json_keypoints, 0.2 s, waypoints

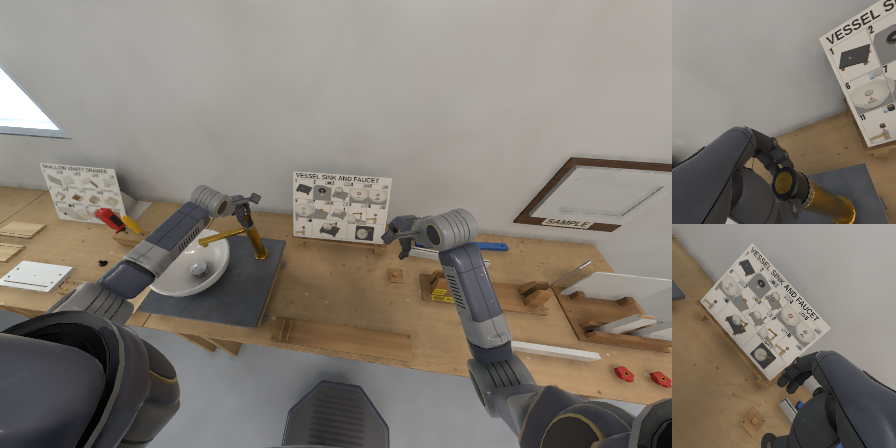R 497 -119 1155, 0 0 -100, 96 28 1, 54, tips 15 12 124, 24 82 125, 7 81 125, -10 40 66, -22 39 59. L 592 392 1089, 4 -2 -100, -95 -32 -3, 28, tips 14 -25 124, 24 -68 125, 4 -68 124, -10 -43 56, -22 -42 51. Base. Camera 105 7 1679, 65 8 -76, 13 -99 0
{"right": {"points": [496.2, -119.8, 1274.6, 461.2, -129.8, 1154.4, 532.3, -108.8, 1154.8], "thumb": [15.0, 12.4, 124.1], "index": [23.8, 81.6, 125.4], "middle": [6.8, 81.4, 125.5], "ring": [-10.1, 39.9, 66.2], "little": [-21.8, 38.7, 59.1]}, "left": {"points": [587.4, 394.5, 1209.0, 569.4, 384.8, 1088.3, 615.1, 400.2, 1089.9], "thumb": [14.4, -24.8, 123.9], "index": [23.6, -68.4, 125.0], "middle": [4.3, -67.6, 124.2], "ring": [-10.1, -42.8, 55.6], "little": [-22.0, -42.4, 51.1]}, "base": [0.0, 0.0, 0.000]}

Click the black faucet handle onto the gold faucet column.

{"right": {"points": [498.6, -118.2, 1274.4, 463.3, -128.4, 1154.4, 534.4, -107.5, 1154.5], "thumb": [14.8, 12.1, 124.9], "index": [23.8, 81.4, 125.4], "middle": [6.8, 82.0, 125.4], "ring": [-10.2, 40.2, 66.3], "little": [-21.4, 38.9, 58.3]}, "left": {"points": [588.2, 395.5, 1196.2, 575.0, 387.5, 1076.0, 606.4, 398.2, 1076.4], "thumb": [20.8, -69.8, 102.2], "index": [20.6, -44.4, 116.3], "middle": [4.9, -46.8, 114.9], "ring": [-10.6, -42.3, 56.0], "little": [-21.3, -41.6, 51.9]}, "base": [0.1, 0.0, 0.000]}
